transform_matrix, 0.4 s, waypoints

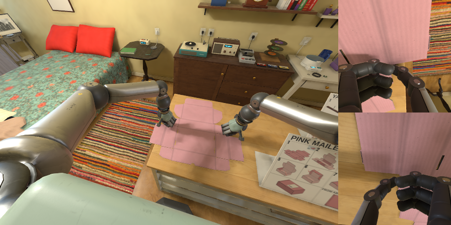R 624 -242 850, 12 1 -99, -20 98 -1, 0, tips 0 -1 145, 23 11 108, 0 11 108, -23 11 108. L 605 172 837, 12 0 -99, 20 98 3, 0, tips 0 -2 144, 23 -11 108, 0 -12 108, -23 -11 108. Base. Head 15 49. Camera 127 20 1528, 63 17 -76, 26 -97 0
right matrix: -0.972 -0.200 0.122 0.624 -0.201 0.980 0.012 -0.242 -0.122 -0.013 -0.992 0.850; gripper: 0.000; thumb: 0.000 -0.001 0.145; index: 0.023 0.011 0.108; middle: 0.000 0.011 0.108; ring: -0.023 0.011 0.108
left matrix: -0.972 0.200 0.121 0.605 0.202 0.979 0.002 0.172 -0.118 0.027 -0.993 0.837; gripper: 0.000; thumb: 0.000 -0.002 0.144; index: 0.023 -0.011 0.108; middle: 0.000 -0.012 0.108; ring: -0.023 -0.011 0.108
base: 0.000 0.000 0.000
head: 0.261 0.859

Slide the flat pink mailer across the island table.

right matrix: -0.972 -0.200 0.123 0.633 -0.200 0.980 0.011 -0.244 -0.123 -0.014 -0.992 0.834; thumb: 0.000 -0.001 0.146; middle: 0.000 0.012 0.108
left matrix: -0.972 0.200 0.121 0.605 0.202 0.979 0.006 0.173 -0.118 0.030 -0.993 0.835; thumb: 0.000 0.005 0.148; middle: 0.000 -0.011 0.108
